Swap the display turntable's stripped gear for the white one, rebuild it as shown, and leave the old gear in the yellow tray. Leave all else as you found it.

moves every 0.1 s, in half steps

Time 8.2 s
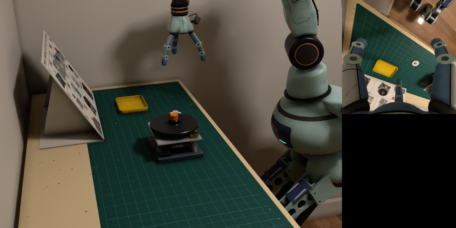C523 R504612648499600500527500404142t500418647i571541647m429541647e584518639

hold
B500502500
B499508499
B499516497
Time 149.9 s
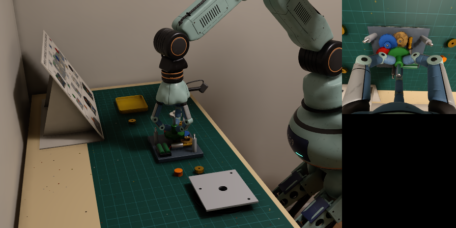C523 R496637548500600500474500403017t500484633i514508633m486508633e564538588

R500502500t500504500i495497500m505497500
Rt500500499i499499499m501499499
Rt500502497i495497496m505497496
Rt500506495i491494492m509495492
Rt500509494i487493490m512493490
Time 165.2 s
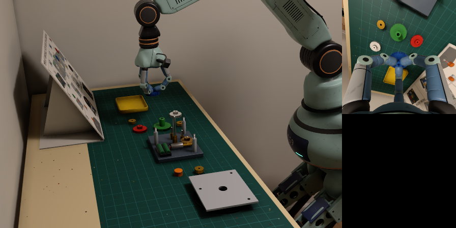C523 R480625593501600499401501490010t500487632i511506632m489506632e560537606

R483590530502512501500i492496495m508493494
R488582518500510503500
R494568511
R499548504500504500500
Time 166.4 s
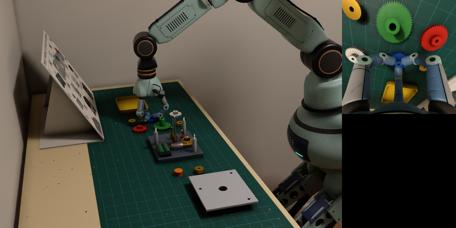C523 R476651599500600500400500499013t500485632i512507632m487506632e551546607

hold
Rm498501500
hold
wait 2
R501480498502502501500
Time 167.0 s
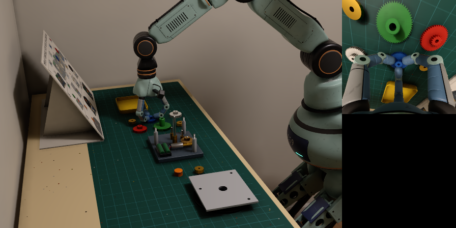C523 R476651599500600500400500499019t500482632i514508632m484508632e551546607

R504460495502504501500i501500500
R511442483502508501500i502501500m499501500
R519432467503512503500t500499500
R531434450503514503500
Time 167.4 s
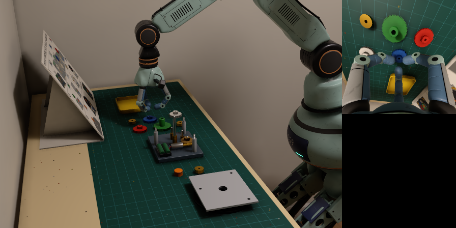C523 R478639595499600501400499505020t500482632i516509632m484508632e557540606

R538442438503516503500m500501501
R543452429505518504500
R546460424503520505500i500500501
R548468423502520504500
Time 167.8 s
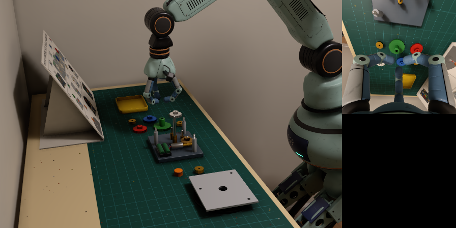C523 R487628580495600504402495519022t500481632i516509632m484509633e567533601

R547474420502520504500
R549478418502520504500
R549482421502518504500
R548490423502516504500
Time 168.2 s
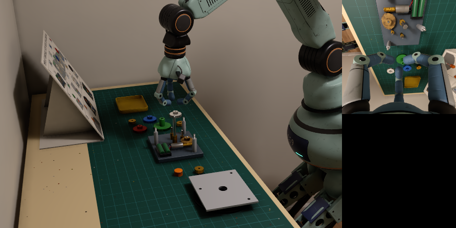C523 R497623563493599507406491533022t500481632i516509633m484509633e573529596

R544498427503516503500
R533506444502512501500
R523512462
R511510483499502502500
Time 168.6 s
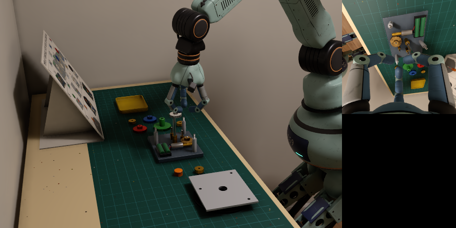C523 R505624550492599509409489540022t500481632i516509633m484509633e575530592

R502504494
hold
R500500500
R500504500
R500520500
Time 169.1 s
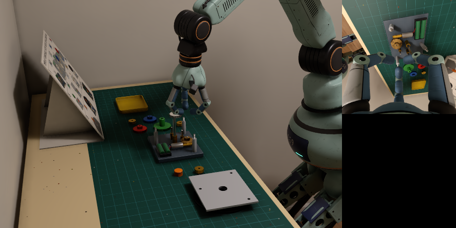C523 R505625550491599509409488541022t500481632i516509633m484509633e575530591

R500540500
R500562500
R502574501
R502564501
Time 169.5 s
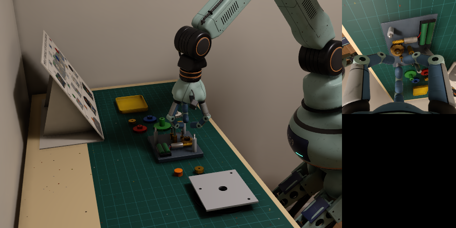C523 R505637550491599509410488541022t500481632i516509633m484509633e572533589

R502550501500500500500
R500536500
R500526500t500505501i495497500m505497500
R500514500
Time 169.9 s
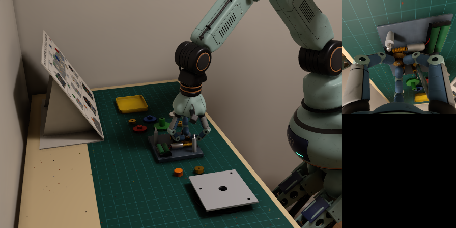C523 R505646550491599509410489541020t500482632i515509633m484509633e569536587

R500508500
R500504500t500504500i495497500m505497500
R500504500t500500499i498499498m502499498
Rt500503497i494497495m506497495
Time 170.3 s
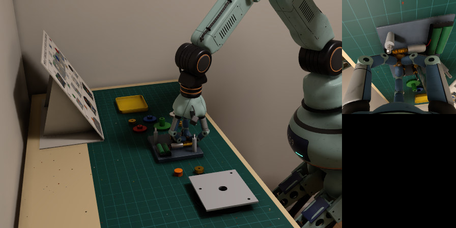C523 R505646550491599509410488541011t500486633i512507633m488507634e568536587

Rt500505496i491495493m509495492
Rt500506496i490494493m510494493
Rt500505497m509495494
R500500500498500499500
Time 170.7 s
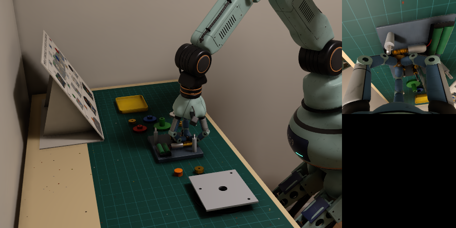C523 R505647550491599509410489541010t500487631i511506632m489506632e568536587

R500496500497500495500
R500490500492500491500
R500486500489500488500
R499480502488500490500
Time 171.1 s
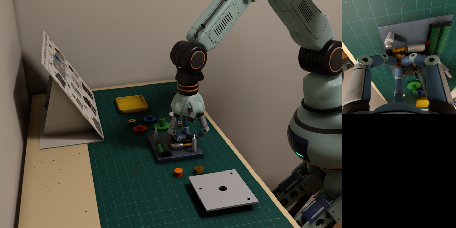C523 R505645550497600503409496541010t500487631i511506632m489506632e568536588

R499462502492500494500
R500438500
R500418500
R497408503
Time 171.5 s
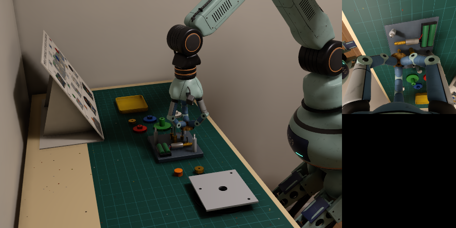C523 R505632550500600500409500541010t500487631i511506632m489506632e571532592

R490408512
R483418524500498500500
R473432543
R462442559501498498500
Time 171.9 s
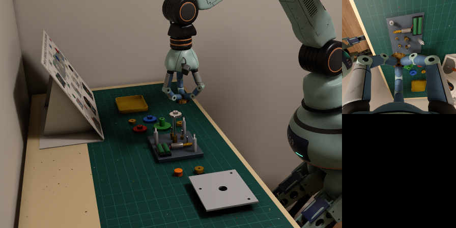C523 R502614555500600500409500540010t500487631i511506632m489506632e575528596

R453456573501496498500
R449472582
R446486585500498500500
R445496587500496500500
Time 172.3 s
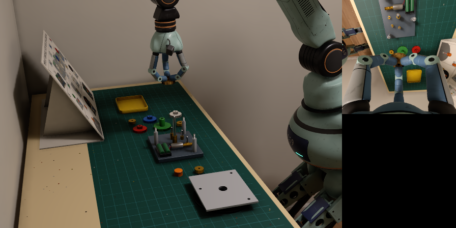C523 R491607573500600499408500538010t500487631i511506632m489506632e572529601

R446504588
R445510589502496501500
R446516585502496501500
R446522585502496501500
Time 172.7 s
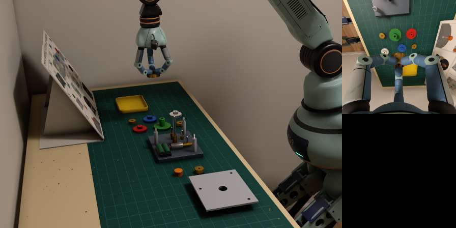C523 R480609592500600499407501535010t500487631i511506632m489506632e564534606

R448528586502496501500
R449532585500496500500
R450538580
R449544578502498501500
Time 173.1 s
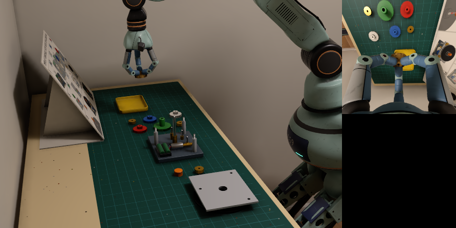C523 R469616611501600499406501533010t500487631i511506632m489506632e554542613

R452550577502496501500
R455556574502496501500
R460564565
R468566552500498503500
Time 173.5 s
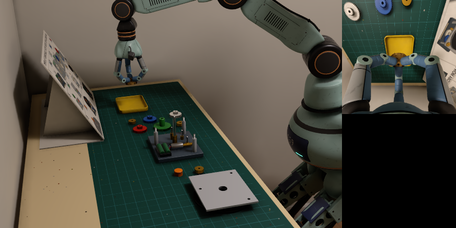C523 R459628627501600500405501531010t500487631i511506632m489506632e544554620

R479560535
R490548518500498500500
R496526505
R497510500
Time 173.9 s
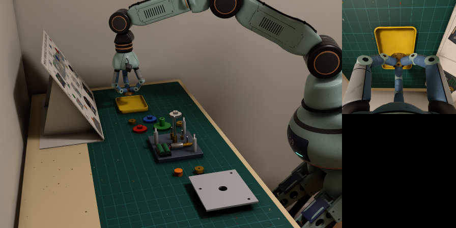C523 R456638632501600500404501529010t500487631i511506632m489506632e540560622

R500500500502500501500
hold
hold
R504518501
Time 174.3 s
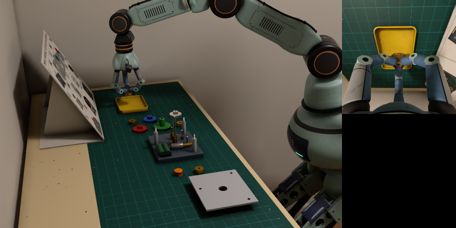C523 R456638632500600500404500529010t500487631i511506632m489506632e540560622

R507536504
R509542505
R507538504
R503528503
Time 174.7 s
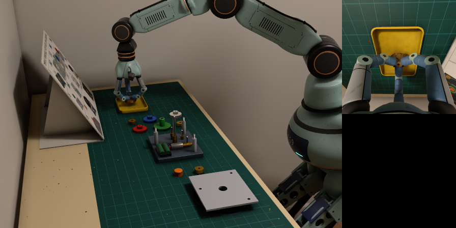C523 R458647633500600500404500529010t500487631i511506632m489506632e540560622

R502520501
R500514500
R500508500t500504498i493496495m507497495
Rt500501500i497499499m503499499
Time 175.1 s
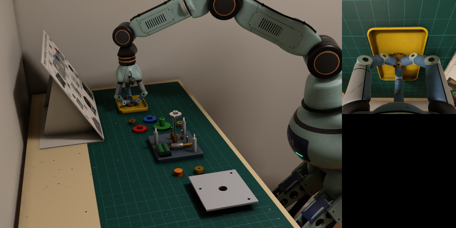C523 R458650633500600500404500529010t500487631i511506632m489506632e540561622

Rt500499500i501501500m499500500
R500500500t500497499i503502500m497502500
Rt500496499i503502500m497502500
hold
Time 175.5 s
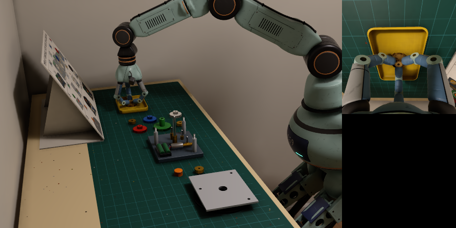C523 R458650633500600500404500529016t500483631i514507632m486507632e540561622

Rt500499500i502501500m498501500
hold
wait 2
R505482497
R512466492
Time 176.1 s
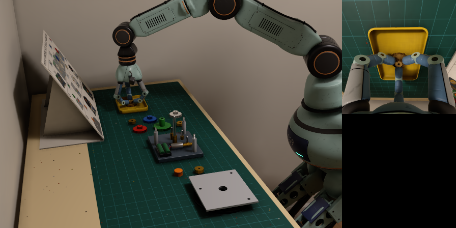C523 R458648633500600500404500529019t500482631i515508632m485508632e540560622

R535462479500502500500t500499501i501501501
R558468464m499501501
R576474454500504500500
R587480447500504500500
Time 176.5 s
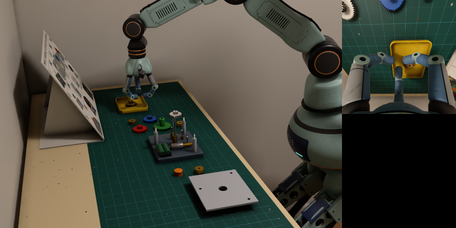C523 R469641626500600500405500531020t500482632i516509632m484509632e550547618

R588488446498504499500
R587494447498504499500
R586500449500504497500
R579506451500504497500
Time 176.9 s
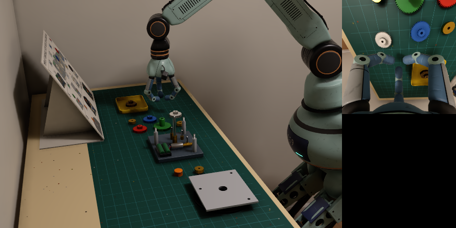C523 R488640614499600500406499534021t500482632i516509632m484509633e563534613

R559514463
R540518476
R521514486
R507504495500502500500
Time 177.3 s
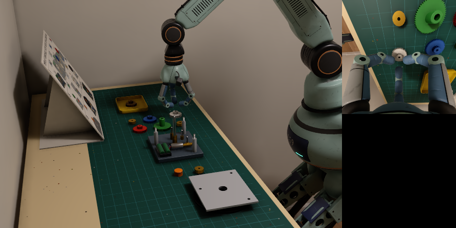C523 R498643607500600500406500535021t500482632i516509632m484509633e568530611

hold
hold
R497518503
R495532506
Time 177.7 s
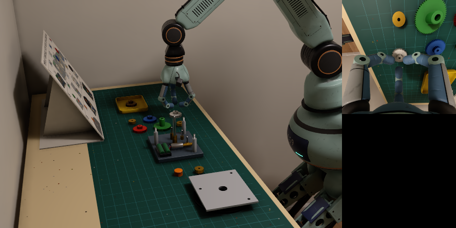C523 R498644607500600500407500536021t500482632i516509632m484509633e568531611

R496532505
R499526502t500505500i496498500m504498500
R500518500
R500510500i496498500m505498500
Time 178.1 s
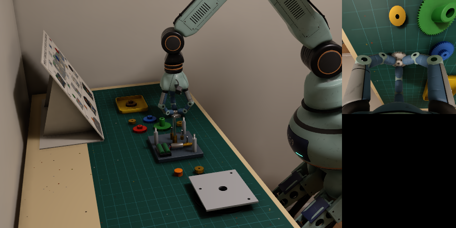C523 R497650608500600500407500536015t500485632i514508633m486508633e564533611

R500504500t500504501i496498500m505498500
Rt500499501i499500500m501500500
Rt500502498i496498497m504498497
Rt500504496i493496494m507496494
Rt500507495i491494493m509494493
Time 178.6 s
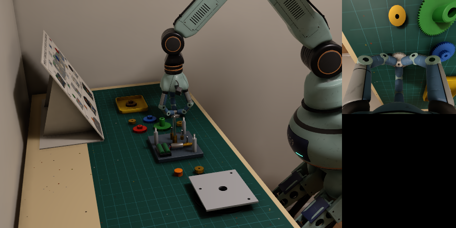C523 R497651608500600500407500536011t500487632i512507632m488507632e564533611

Rt500506496i491495494
R500498500
R500482500
R501462498
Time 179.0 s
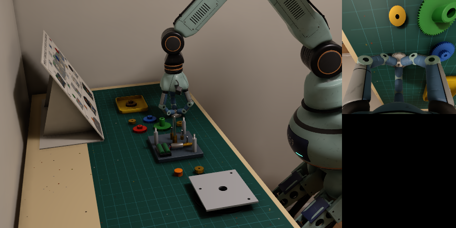C523 R497649608500600500407500536010t500487631i511506631m489506632e565533611

R502438488
R503420474
R506410458
R507410447501502498500
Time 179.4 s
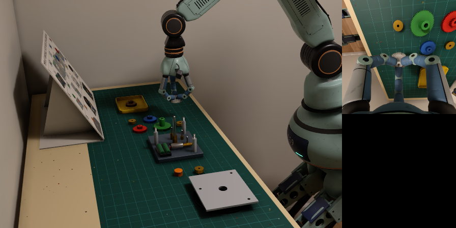C523 R498633603500600500407500536010t500487631i511506631m488506632e573527610

R508416439
R508418434498502499500
R510424428498504499500
R511428421
